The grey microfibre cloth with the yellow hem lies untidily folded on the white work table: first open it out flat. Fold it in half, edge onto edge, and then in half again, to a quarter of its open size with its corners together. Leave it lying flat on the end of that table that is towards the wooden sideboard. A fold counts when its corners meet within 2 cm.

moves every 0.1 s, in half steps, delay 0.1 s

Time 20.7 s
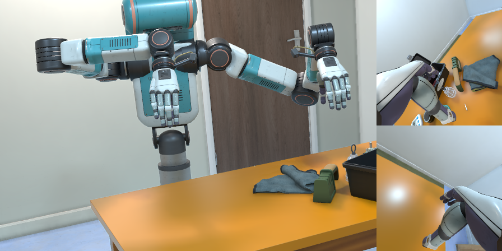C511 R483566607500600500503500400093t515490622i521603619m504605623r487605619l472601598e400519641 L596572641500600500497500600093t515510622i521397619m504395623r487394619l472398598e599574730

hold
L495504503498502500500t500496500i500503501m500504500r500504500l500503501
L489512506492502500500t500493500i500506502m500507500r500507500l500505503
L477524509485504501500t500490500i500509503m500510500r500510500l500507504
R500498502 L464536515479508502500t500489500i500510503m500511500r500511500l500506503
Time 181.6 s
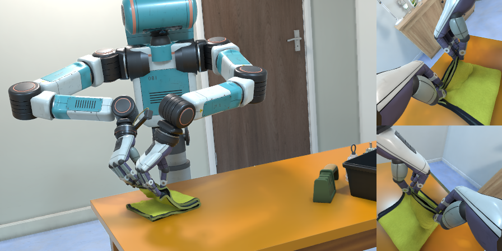C511 R455609609542590489442517420000t515541623i521555621m504549624r487548620l472550606e370551656 L469609588517598509598483508000t517462623i522447621m505448625r487452619l473450606e540553642

R517476514 L518474512
R524468520 L525466518
R526464520 L529460519
R528464521 L529460519
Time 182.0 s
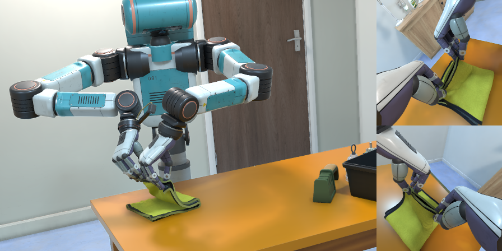C511 R458605612542590489442517420000t515541623i521555621m504549624r487548620l472550606e373550654 L472604591517598509598483508000t517462623i522446621m505448625r487452619l473450606e545551643

R526466520 L526462520500500500500e537476508
R523468517 L525462518
R516476512 L516470512
R505486505 L503482505
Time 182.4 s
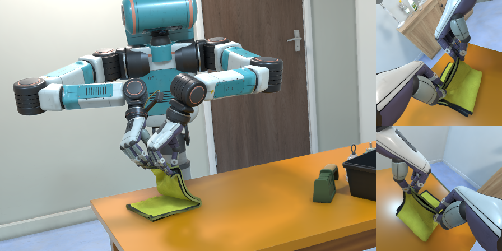C511 R463598616542590489442517420000t515541623i521555621m504549624r487548620l472550606e377547651 L477597594517598508598483508000t517462623i522447621m505448625r487452619l473450606e553547645

R493502496 L491498494
R484514490 L484512488
R476526487 L479526485
R473532484 L475534482
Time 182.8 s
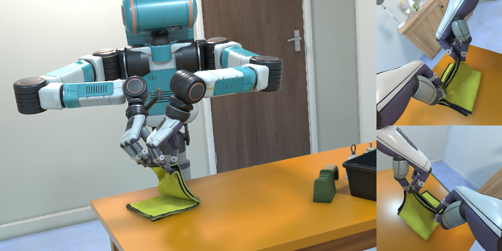C511 R463597615542590489442517420000t515541623i521555621m504549624r487548620l472550606e376547651 L477596594517598509598483508000t517462623i522447621m505448625r487452619l473450606e551547644

R471534483 L473536482
R471534481 L474536480
R473534484 L476534480
R474532486 L477532483
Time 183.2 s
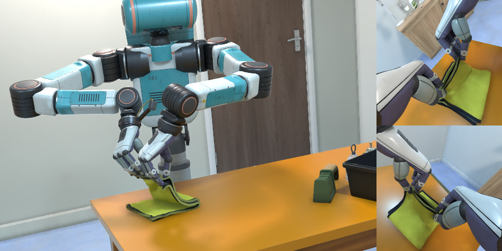C511 R458603612542590489442517420000t515541623i521555621m504549624r487548620l472550606e372550655 L471603590517598509598483508000t517462623i522447621m505448625r487452619l473450606e543551643

R480524489e492500508 L482524488
R487516493 L490514492
R493506496 L497506495
hold
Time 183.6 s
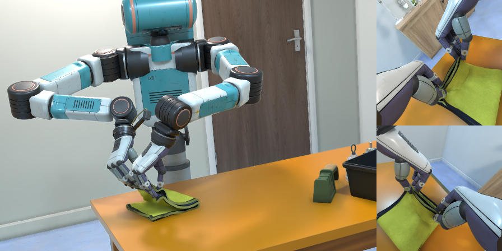C511 R453610609542590489442517420000t515541623i521555621m504549624r487548620l472550606e370550657 L467610587517598509598483508000t517462623i522446621m505448625r487452619l473450606e536553642

hold
hold
R496504499502500500500 L500500500498498498500
R494508499506500499500 L498504500499496494500
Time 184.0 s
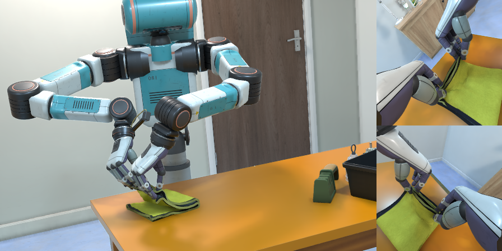C511 R453610608542590489442517420000t515541623i521555621m504549624r487548620l472550606e369550657 L466610586517598509598482509000t517462623i522446621m505448625r487452619l473450606e536554642

R491512496511500496500 L497510497500492490500
R487516493514502493500 L495516497501490486500
R485520493516502493500 L493518496502488482500
R485520493518500494500 L491518496500486482500
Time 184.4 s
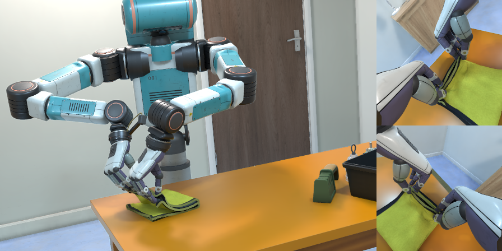C511 R451613607545589496442526423000t515541623i521555621m504549623r487548620l472550606e368551658 L465613586525596510595474515000t517462623i522447621m505448625r487452619l473450606e532553641

R485520493518500494500 L491518496500488484500
R487518493516502493500 L493516496500488484500
R489514494511502494500 L497512497501490488500
R493508496507500497500 L498508500500496492500
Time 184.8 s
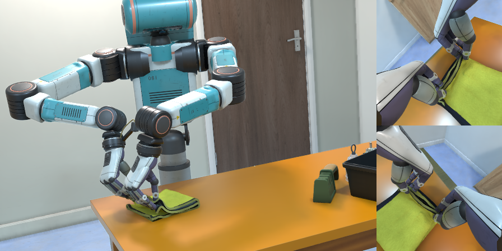C511 R449617606550586507443538427000t515541623i521554621m504549623r487548620l472550606e368551659 L464617585536592514589462524000t517462623i522447621m505448625r487452619l473450606e524552640

R496504499 L500504500499498496500
hold
L500498500
hold
R500498502
R503492505 L505490505500502502500
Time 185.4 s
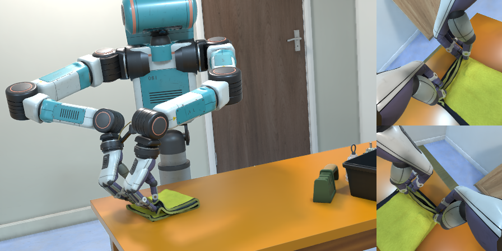C511 R448618606550586509444540428000t515541623i521554621m504549623r487548620l472550606e367551659 L464618585538591514588459525000t516462623i522447621m505448625r487452619l473450606e522552640

R510484510 L512482511e529488498
R520470519496500501500 L521468517501502504500e546480498
R527460524493500503500 L526456522501504506500
R533454528493500505500 L531448525500506508500
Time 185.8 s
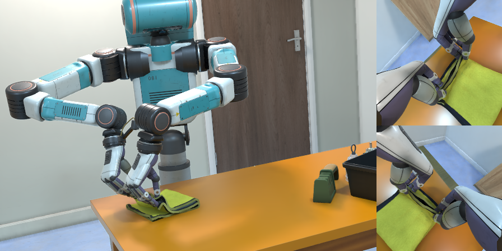C511 R451615608550586508444539427000t515541623i521554621m504549623r487548620l472550606e368550658 L466614587537592514589461524000t516462623i522447621m505448625r487452619l473450606e528550640

R534452530493500505500 L533446528500506508500
R534450532493500503500 L533446528500506508500
R534450532493500503500 L533446528500506508500
R534452530495500503500 L533446528500504508500
